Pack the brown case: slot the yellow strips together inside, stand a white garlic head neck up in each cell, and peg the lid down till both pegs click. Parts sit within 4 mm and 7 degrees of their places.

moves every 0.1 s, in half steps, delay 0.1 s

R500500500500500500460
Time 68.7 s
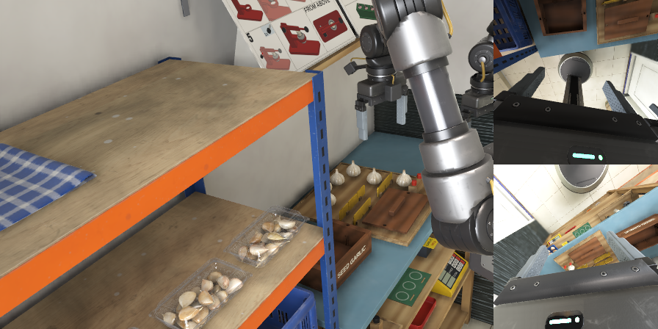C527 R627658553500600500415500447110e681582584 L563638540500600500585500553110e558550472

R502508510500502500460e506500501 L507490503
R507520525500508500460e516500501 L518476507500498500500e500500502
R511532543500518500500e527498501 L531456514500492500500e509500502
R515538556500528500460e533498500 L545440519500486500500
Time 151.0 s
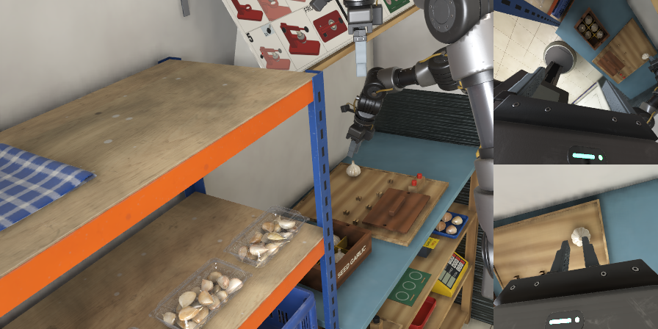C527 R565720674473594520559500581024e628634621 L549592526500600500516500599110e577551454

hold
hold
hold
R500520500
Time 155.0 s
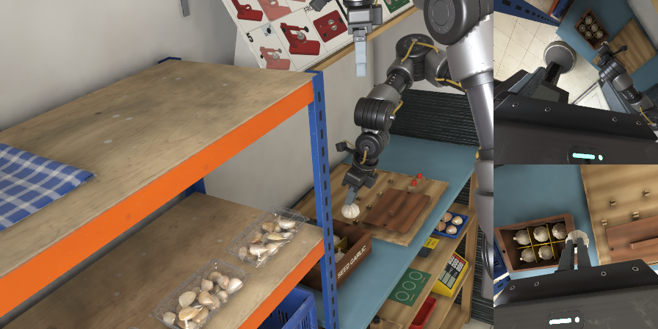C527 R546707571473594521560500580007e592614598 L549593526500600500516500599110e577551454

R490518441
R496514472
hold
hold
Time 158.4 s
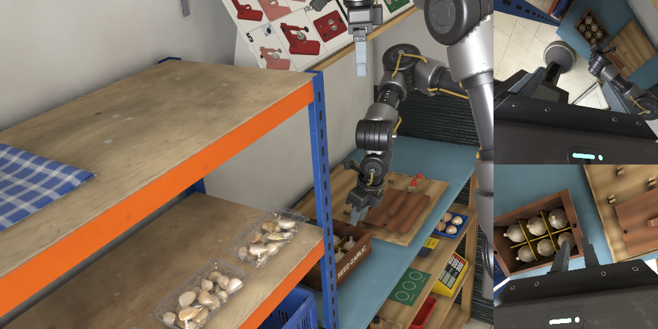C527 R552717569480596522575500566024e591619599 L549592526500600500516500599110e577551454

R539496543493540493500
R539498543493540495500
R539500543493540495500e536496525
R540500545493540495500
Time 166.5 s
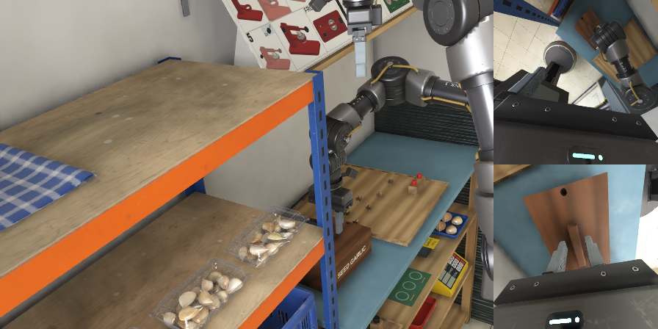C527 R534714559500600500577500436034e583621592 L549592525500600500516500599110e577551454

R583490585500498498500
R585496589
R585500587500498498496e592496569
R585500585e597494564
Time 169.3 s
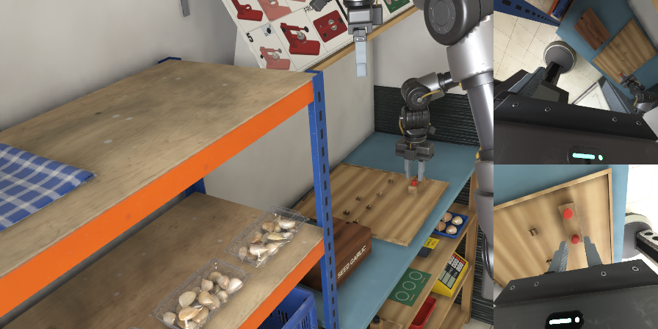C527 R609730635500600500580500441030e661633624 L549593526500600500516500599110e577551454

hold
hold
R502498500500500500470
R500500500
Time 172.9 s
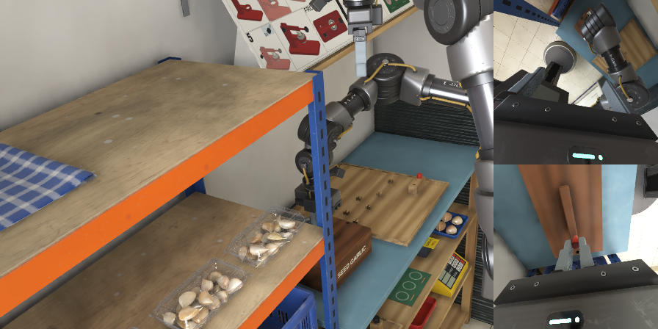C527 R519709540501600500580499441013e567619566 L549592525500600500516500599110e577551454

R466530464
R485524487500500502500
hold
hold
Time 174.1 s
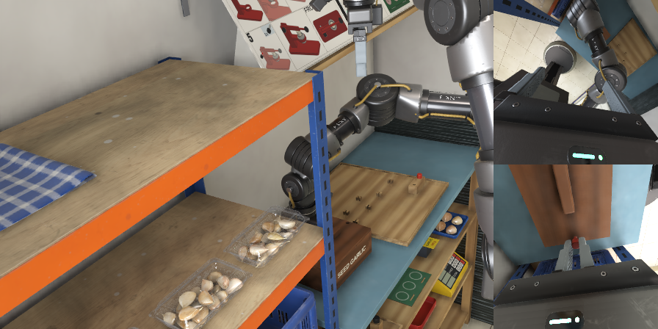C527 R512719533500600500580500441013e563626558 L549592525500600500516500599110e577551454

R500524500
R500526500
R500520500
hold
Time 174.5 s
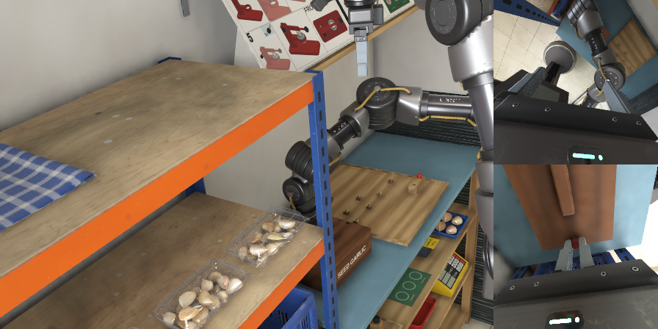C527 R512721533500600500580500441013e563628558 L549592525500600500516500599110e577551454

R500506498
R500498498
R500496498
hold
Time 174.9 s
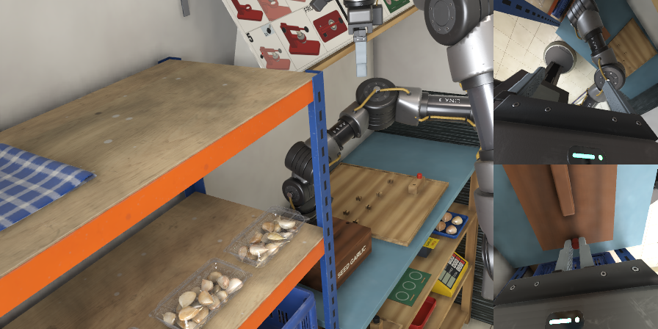C527 R512721533500600500581500441013e563628558 L549593526500600500516500599110e577551454

hold
hold
R500496498500500500517
hold
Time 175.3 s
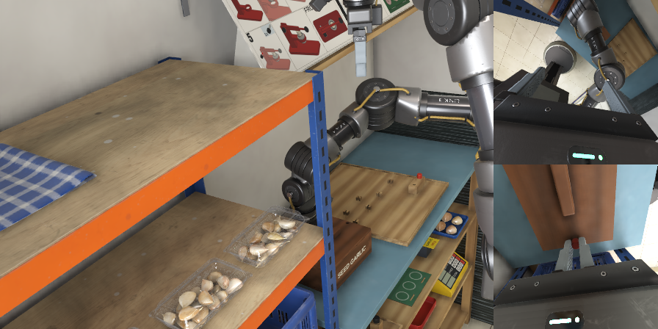C527 R512721533500600500581500441023e563628558 L549592526500600500516500599110e577551454

hold
hold
R503490504
R506474507
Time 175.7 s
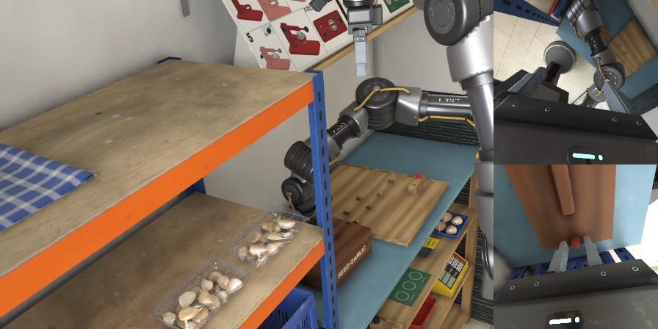C527 R512720533500600500581500441030e563627558 L549592525500600500516500599110e577551454

R521460522
R544458544
R565468570
R576482584e558470605
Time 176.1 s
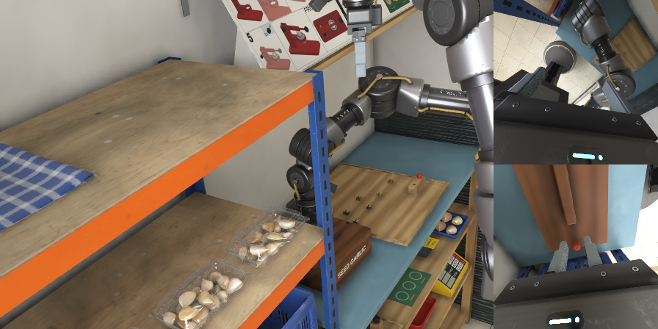C527 R519713540500600500581500441030e569621569 L549592525500600500516500599110e577551454

R584494593
R584498593
R586500591
R583498589
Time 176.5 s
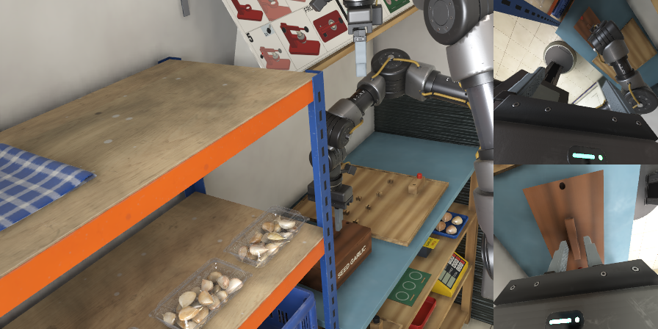C527 R535712558500600500580500441030e582618589 L549593526500600500516500599110e577551454

R583498589e581488579
R584498591
R586500593
R586500593
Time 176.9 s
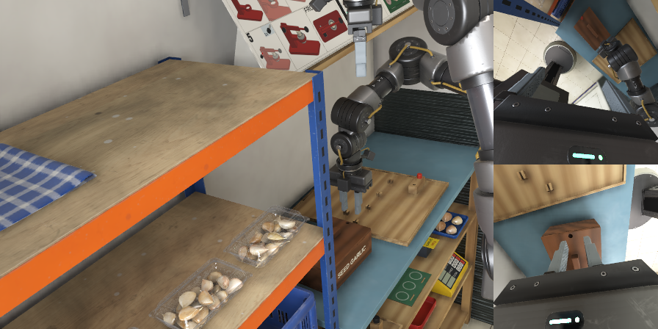C527 R551712575500600500581500441030e599617604 L549592525500600500516500599110e577551454

R586500591
R584500591e601496553
R583500589e603494546
R584500591
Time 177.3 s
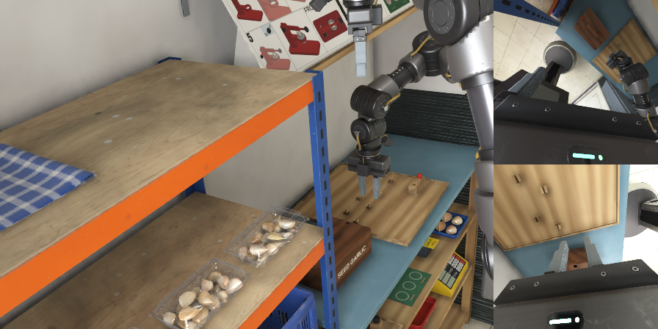C527 R568712593500600500581500441030e618617615 L549592526500600500516500599110e577551454

R586500591
R584500593
R584500591
R584500591e599510517
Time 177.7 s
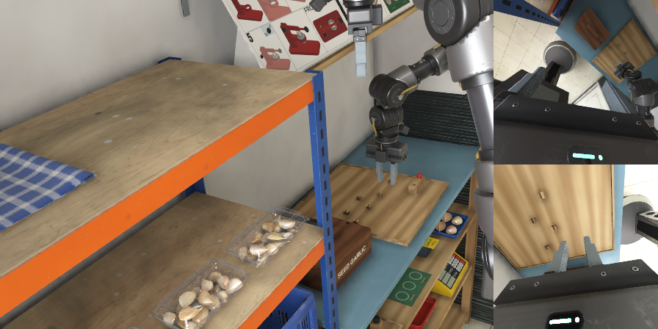C527 R586712613500600500581500441030e639619621 L549592526500600500516500599110e577551454

R583500589e596510511
R583498589e589512506
R584500591e584516503
R584506591e580518500
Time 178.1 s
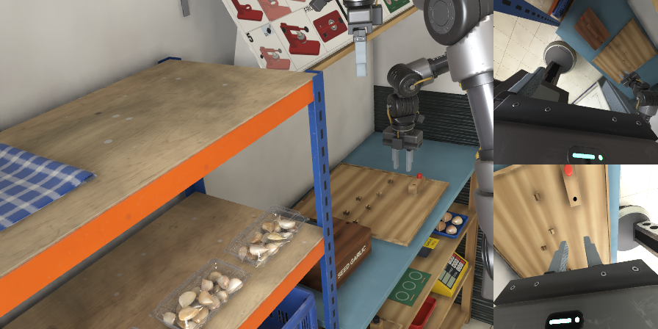C527 R600712628500600499581500441030e657621623 L549592525500600500516500599110e577551454

R579520586e561520498
R573538579e547528499
R555548560502500500500e529534500
R532552536e517534503
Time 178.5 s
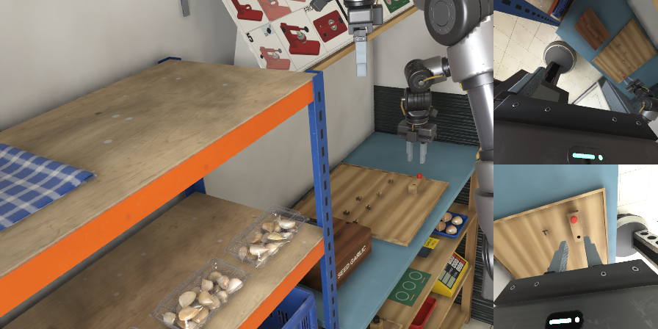C527 R615718643500600499580499441030e667627623 L549592526500600500516500599110e577551454

R513540516
R503522504
hold
hold
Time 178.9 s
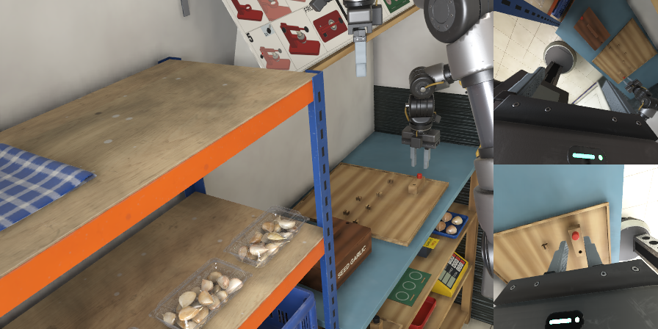C527 R616723645500600500581500441030e667630623 L549593526500600500516500599110e577550454

R500498500
R500502500
R500520500
R498540498e496524503
R500548498
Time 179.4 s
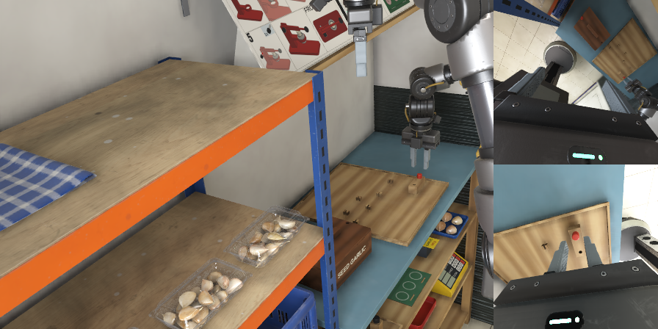C527 R616725645500600500580500441030e666631623 L549592525500600500516500599110e577551454

R500542500
R500522500
R500510500
hold
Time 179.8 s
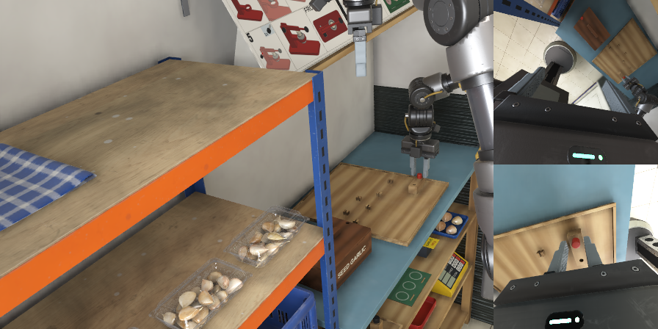C527 R616732645500600500580500441030e665634623 L549592526500600500516500599110e577551454

R500498500500500500470
hold
hold
hold
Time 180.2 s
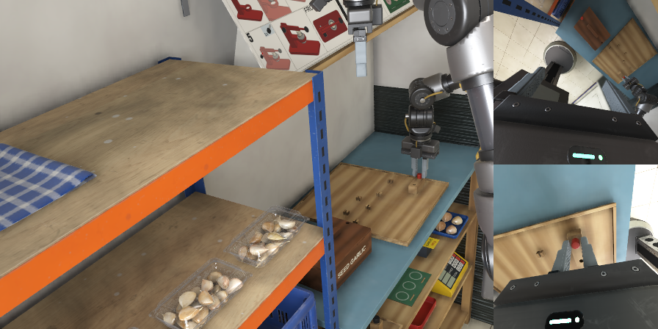C527 R616732645500600500580500441014e665634623 L549592526500600500516500599110e577551454

R500498498
R500484498
R500466498
R500446498
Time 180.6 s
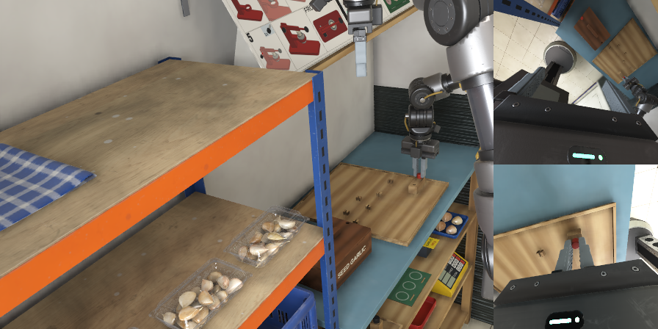C527 R616729645500600500581500441013e666633623 L549593526500600500516500599110e577551454

R495432495
R482418481
R467412466
R446426444
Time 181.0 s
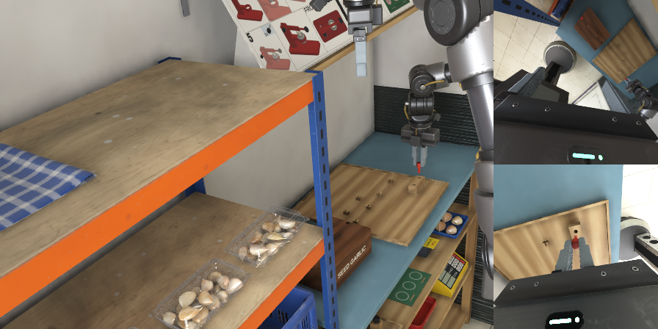C527 R614717643500600500580500441013e668629623 L549592526500600500516500599110e577551454

R428448427e451460502
R417474415e431462502
R415488413e420470500
R412498410e416480499
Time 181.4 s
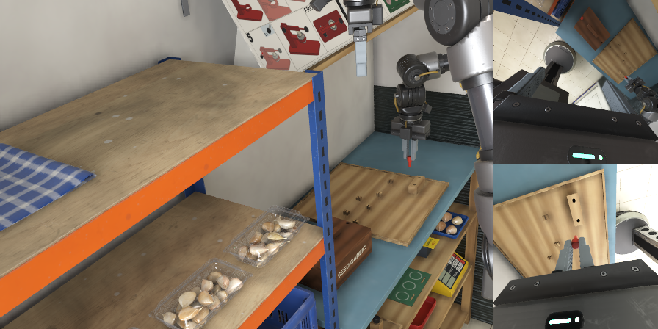C527 R601708630500600501580500441013e656622623 L549592525500600500516500599110e577551454

R414500409e413484495
R415500411e408484490
R414500409e403488485
R413500412e400490480
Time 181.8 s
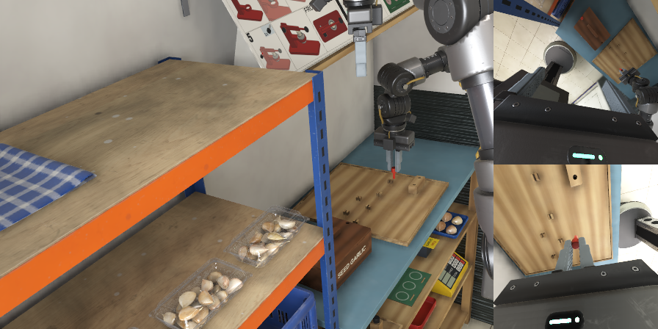C527 R584708613500600500580500441013e638619621 L549592526500600500516500599110e577551454

R413500412e396480470
R413500412e394474462
R413498412e393476454
R415500411e396490452
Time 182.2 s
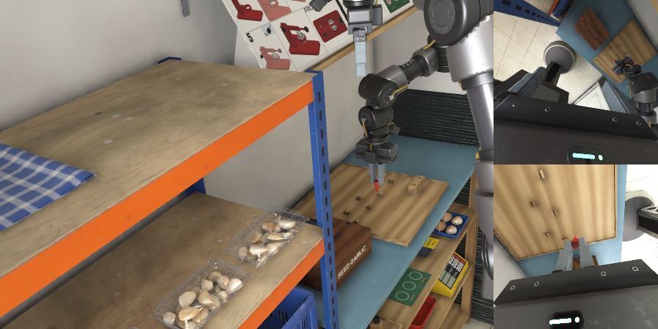C527 R565708594500600500580500441013e617615614 L549592526500600500516500599110e577551454

R415500411e402498449
R415506415e405504444
R423512422
R443524440
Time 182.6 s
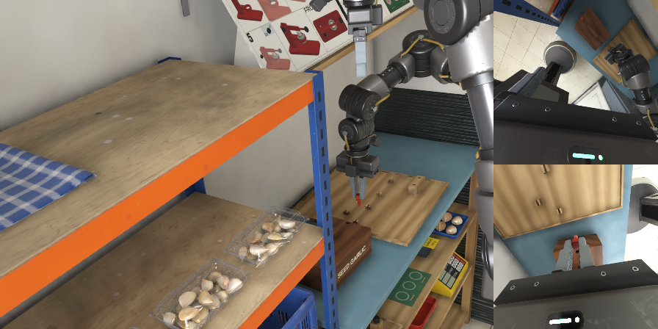C527 R549709577501600500580500441013e598616604 L549592525500600500516500599110e577551454

R466530464
R487522484
R497510496
hold
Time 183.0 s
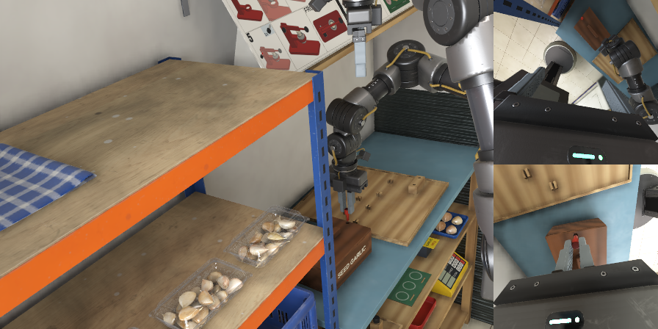C527 R544713572501600500580500441013e593619600 L549592525500600500516500599110e577551454

hold
hold
R498512498
R498526498
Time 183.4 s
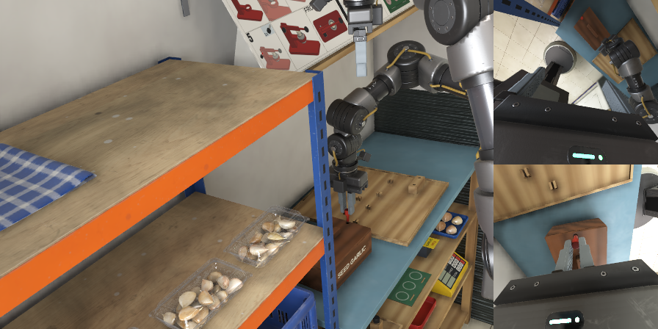C527 R545713573500600500580500441013e593619600 L549592525500600500516500599110e577551454

R500534500
R500530500
R500526500
R500524500
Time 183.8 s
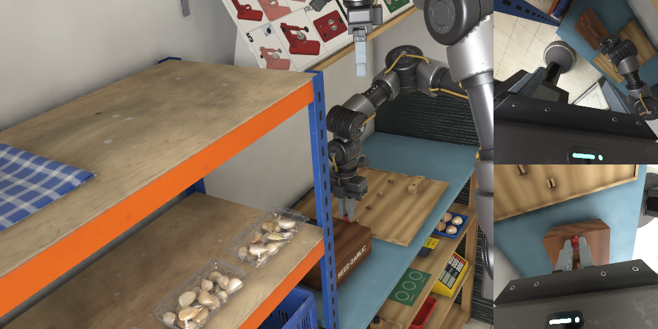C527 R544719572500600500581500441013e592623600 L549592525500600500516500599110e577551454

R500524500
R500526500500500500500
R500522500
R500514500
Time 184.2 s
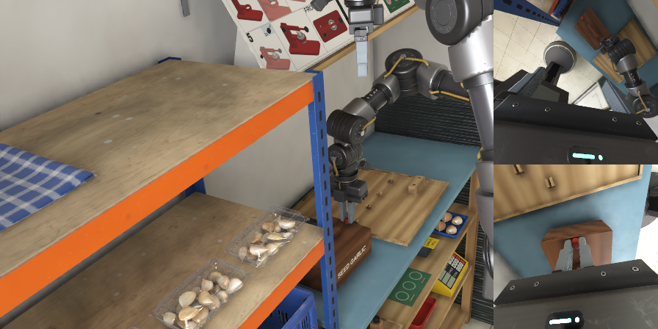C527 R544721572500600500580500441013e591625600 L549592525500600500516500599110e577551454

R500506500
R500498500
hold
R500496500
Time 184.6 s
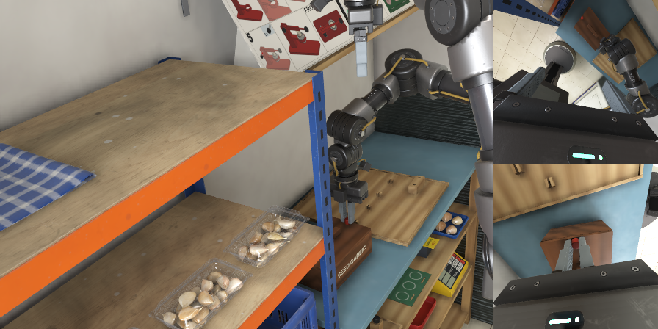C527 R544721572500600500581500441013e591625600 L549593526500600500516500599110e577551454

hold
hold
R500496500500500500517
hold
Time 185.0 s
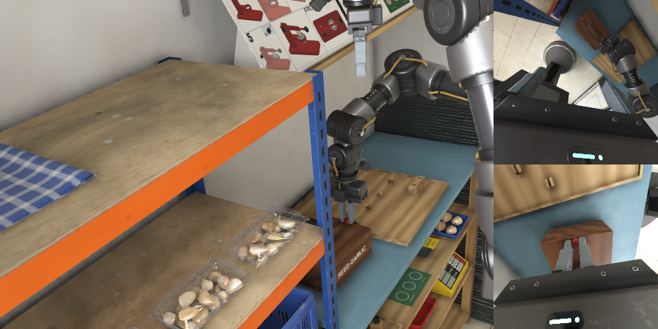C527 R544721572500600500581500441013e591625600 L549592526500600500516500599110e577551454

hold
hold
hold
hold
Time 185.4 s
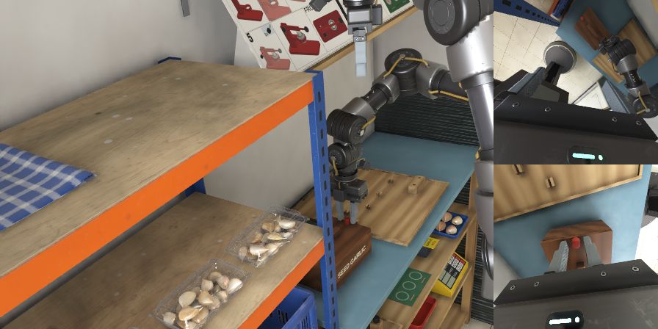C527 R544720573500600500581500441030e592624600 L549592525500600500516500599110e577551454

R500492500
R500474498
R503446495e510458500
R511422492e516442499
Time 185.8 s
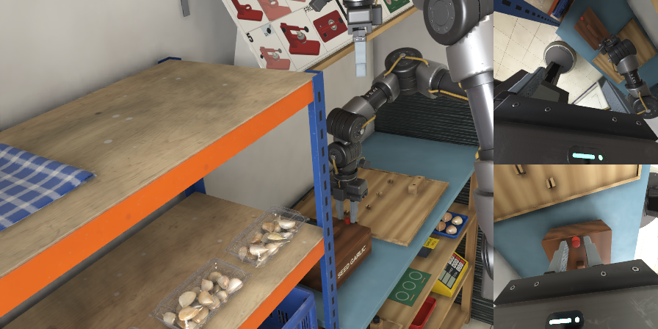C527 R544717572500600500581500441030e592621600 L549593526500600500516500599110e577551454

R525408483500500500529e525434501
R541410471e529436502
R557426460e530428496
R567448450e528438496
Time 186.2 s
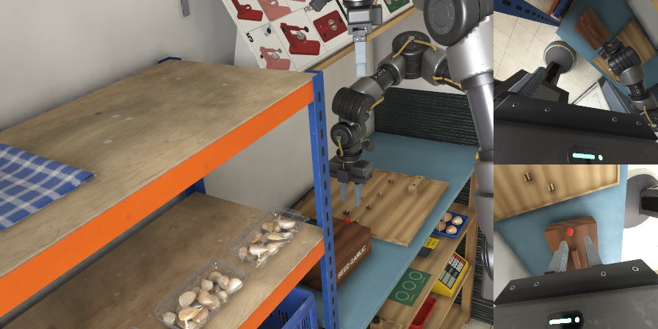C527 R551699567499600500580500441049e598608601 L549592525500600500516500599110e577551454

R568470452
R555482460
R536490474
hold
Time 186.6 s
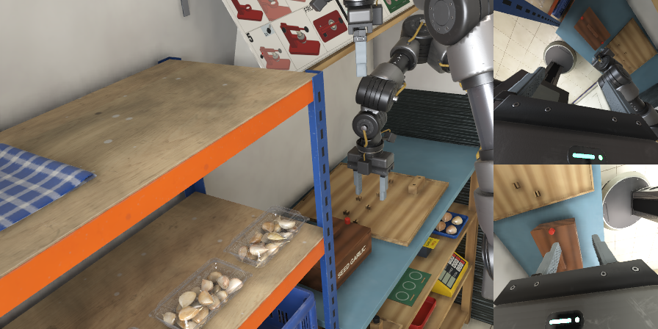C527 R561694560499600500580501441059e601602601 L549592525500600500516500599110e577551454

hold
hold
hold
R502500498
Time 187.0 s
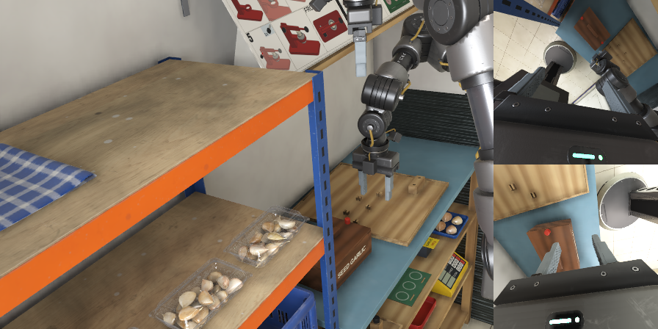C527 R562694559500600500580500441059e601602601 L549592525500600500516500599110e577551454

hold
hold
hold
hold
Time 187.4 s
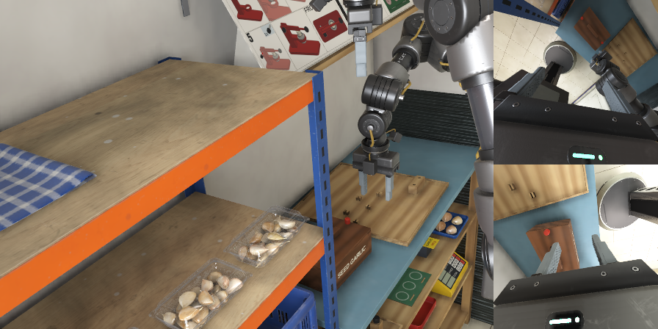C527 R563694559500600500580500441059e601602601 L549592525500600500516500599110e577551454

hold
R500500500
hold
hold
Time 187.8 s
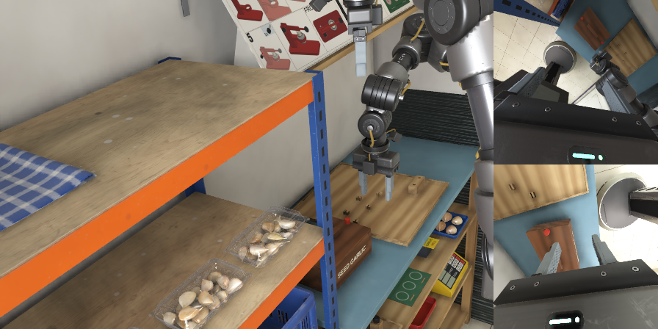C527 R563694559500600500581500441059e601602601 L549592525500600500516500599110e577551454

hold
hold
hold
hold
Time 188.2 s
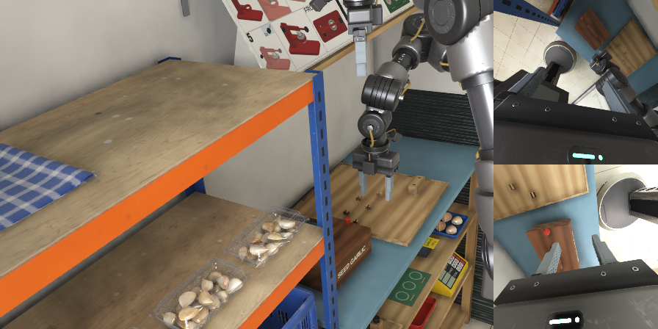C527 R563694559500600500581500441059e601602601 L549592525500600500516500599110e577551454

done
